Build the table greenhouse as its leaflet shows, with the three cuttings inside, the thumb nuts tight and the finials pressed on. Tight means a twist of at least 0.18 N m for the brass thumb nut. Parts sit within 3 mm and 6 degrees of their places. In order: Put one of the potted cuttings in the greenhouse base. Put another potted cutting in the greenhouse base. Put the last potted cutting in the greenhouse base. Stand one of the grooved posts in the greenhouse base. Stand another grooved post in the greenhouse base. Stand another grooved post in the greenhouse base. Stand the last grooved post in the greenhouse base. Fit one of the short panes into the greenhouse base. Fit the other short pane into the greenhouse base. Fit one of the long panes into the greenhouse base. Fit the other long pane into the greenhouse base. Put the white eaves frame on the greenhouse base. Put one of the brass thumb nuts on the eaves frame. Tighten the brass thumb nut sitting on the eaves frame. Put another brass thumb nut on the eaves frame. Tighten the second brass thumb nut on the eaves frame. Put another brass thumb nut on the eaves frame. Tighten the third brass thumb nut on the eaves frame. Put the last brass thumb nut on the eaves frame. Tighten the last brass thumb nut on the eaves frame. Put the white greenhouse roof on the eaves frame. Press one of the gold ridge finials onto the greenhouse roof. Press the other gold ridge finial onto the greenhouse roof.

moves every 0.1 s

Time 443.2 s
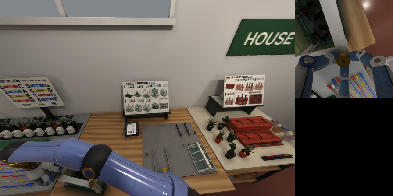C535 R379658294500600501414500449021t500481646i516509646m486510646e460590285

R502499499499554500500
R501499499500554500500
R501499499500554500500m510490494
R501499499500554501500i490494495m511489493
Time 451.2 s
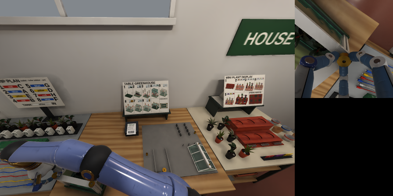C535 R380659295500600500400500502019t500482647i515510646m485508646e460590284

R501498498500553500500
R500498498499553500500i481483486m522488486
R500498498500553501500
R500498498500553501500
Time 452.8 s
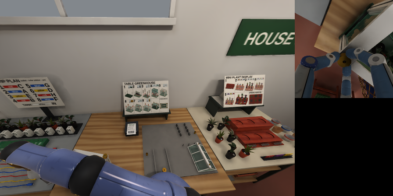C535 R379659295500600500600500501019t500483646i518502645m489514646e459589275

R501499500500486500500t501518491i471503487m512471485
hold
hold
hold
Rt501518491i473502488m516474484
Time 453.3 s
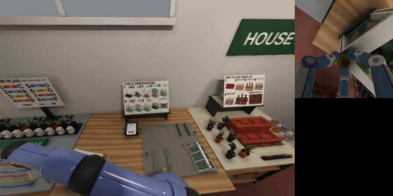C535 R379659295500600500598500519019t500483647i516505645m485510646e459589276

R501500498500501500500t501520489i472501486m518473482
R501500498500505500500t501520489i471501485
R501499498500506500500t501520489m519472481
R501499498500504500500t501520489i471502485
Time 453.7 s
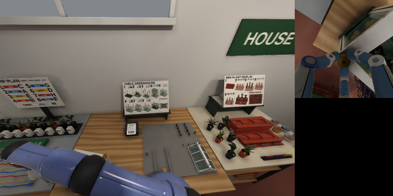C535 R379659295500600500599500514019t500483646i516505646m484510646e459589276

Rt501520489i470503485
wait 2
Rt501512494i481500491m515483489
R501498498t500502499i497500499m502497499
Rt500499500i500501500m499500500
R501496498t500499500i500502500m498500500
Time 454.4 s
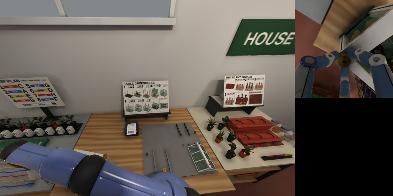C535 R379658295499600500599501513023t500481647i519505646m484512647e459589276

R502485499t500498500i500502500m497500500
R504473499t500498500i500502499
R513464501t500493500i504505500m494503500
R524462503500499499500t500492500i505506500m494503500
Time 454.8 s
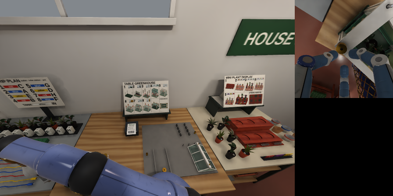C535 R383646295499600500599501513030t500477647i521509646m480513647e462583275

R538474506i504506501
R549490509500498499500i502504500m497501500
R555501511
R556506512500498499500
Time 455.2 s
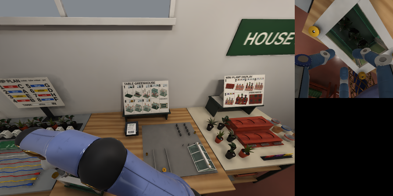C535 R404643299499600500599501515039t500472647i524513646m476514647e477562274

R555508511500498499500
R554509511500498499500
R554509512500498499500
R554509512500498499500
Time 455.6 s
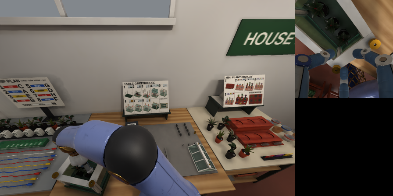C535 R427647304499600500598501518039t500472647i524514646m476514647e493550273

R554509512500498499500
R554510512500498499500
R554510511500498499500
R554509511500498499500
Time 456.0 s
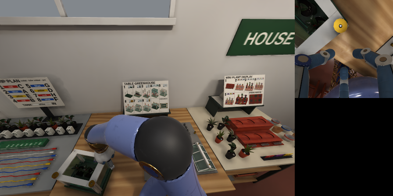C535 R451651309499600500598501521040t500472647i524514646m476514647e507543273

R554509512500498499500
R554509512500498499500
R553509512500498499500
R553509512500498499500
